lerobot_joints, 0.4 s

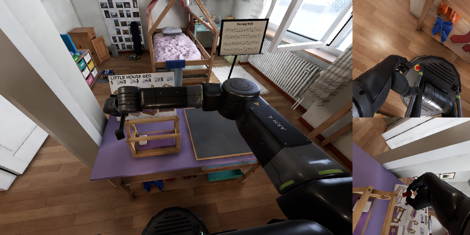R joints 87 3 -90 90 44 -56 16, 501 169 1038, 54 -8 -84, 27 96 9, 19, tips 14 33 123, 23 63 128, 4 72 125, -12 74 121, -28 75 109. L joints -34 19 -3 72 56 -31 36, 69 259 510, -6 -76 -65, -42 -57 71, 60, tips 15 -9 124, 21 -84 126, 4 -84 125, -12 -85 122, -28 -87 109. Torso joints 343. Base. Head -8 46. Camera 75 -9 1436, 68 -10 -73, -14 -99 0
{"right_j1.pos": 87.3, "right_j2.pos": 3.4, "right_j3.pos": -90.3, "right_j4.pos": 89.6, "right_j5.pos": 44.3, "right_j6.pos": -56.0, "right_j7.pos": 16.1, "right_grip.pos": 20, "right_thumb_x.pos": 14.1, "right_thumb_y.pos": 33.3, "right_thumb_z.pos": 122.9, "right_index_x.pos": 22.6, "right_index_y.pos": 63.0, "right_index_z.pos": 128.0, "right_middle_x.pos": 4.5, "right_middle_y.pos": 72.3, "right_middle_z.pos": 125.0, "right_ring_x.pos": -12.0, "right_ring_y.pos": 73.6, "right_ring_z.pos": 121.2, "right_little_x.pos": -27.9, "right_little_y.pos": 75.1, "right_little_z.pos": 109.3, "left_j1.pos": -33.7, "left_j2.pos": 18.8, "left_j3.pos": -2.7, "left_j4.pos": 71.8, "left_j5.pos": 56.1, "left_j6.pos": -31.3, "left_j7.pos": 36.0, "left_grip.pos": 63, "left_thumb_x.pos": 14.8, "left_thumb_y.pos": -9.2, "left_thumb_z.pos": 124.2, "left_index_x.pos": 21.0, "left_index_y.pos": -84.5, "left_index_z.pos": 125.7, "left_middle_x.pos": 4.1, "left_middle_y.pos": -84.2, "left_middle_z.pos": 125.4, "left_ring_x.pos": -12.4, "left_ring_y.pos": -84.9, "left_ring_z.pos": 121.6, "left_little_x.pos": -27.9, "left_little_y.pos": -86.9, "left_little_z.pos": 109.0, "t1.pos": 343.5, "forward.pos": 0.0, "left.pos": 0.0, "turn_left.pos": 0.0, "pan.pos": -8.0, "tilt.pos": 46.0}

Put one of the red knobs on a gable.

{"right_j1.pos": 86.5, "right_j2.pos": 4.4, "right_j3.pos": -89.8, "right_j4.pos": 90.2, "right_j5.pos": 44.1, "right_j6.pos": -54.8, "right_j7.pos": 16.5, "right_grip.pos": 5, "right_thumb_x.pos": 17.3, "right_thumb_y.pos": 44.2, "right_thumb_z.pos": 119.4, "right_index_x.pos": 21.2, "right_index_y.pos": 51.7, "right_index_z.pos": 125.0, "right_middle_x.pos": 4.5, "right_middle_y.pos": 72.3, "right_middle_z.pos": 124.9, "right_ring_x.pos": -12.5, "right_ring_y.pos": 74.2, "right_ring_z.pos": 121.4, "right_little_x.pos": -27.8, "right_little_y.pos": 75.3, "right_little_z.pos": 109.3, "left_j1.pos": -33.7, "left_j2.pos": 18.8, "left_j3.pos": -2.7, "left_j4.pos": 71.8, "left_j5.pos": 56.0, "left_j6.pos": -31.3, "left_j7.pos": 36.0, "left_grip.pos": 63, "left_thumb_x.pos": 14.8, "left_thumb_y.pos": -8.9, "left_thumb_z.pos": 124.2, "left_index_x.pos": 21.0, "left_index_y.pos": -84.3, "left_index_z.pos": 125.6, "left_middle_x.pos": 4.1, "left_middle_y.pos": -84.0, "left_middle_z.pos": 125.4, "left_ring_x.pos": -12.5, "left_ring_y.pos": -84.7, "left_ring_z.pos": 121.6, "left_little_x.pos": -27.9, "left_little_y.pos": -86.9, "left_little_z.pos": 109.0, "t1.pos": 343.5, "forward.pos": -0.1, "left.pos": -0.1, "turn_left.pos": 0.0, "pan.pos": -8.0, "tilt.pos": 45.9}
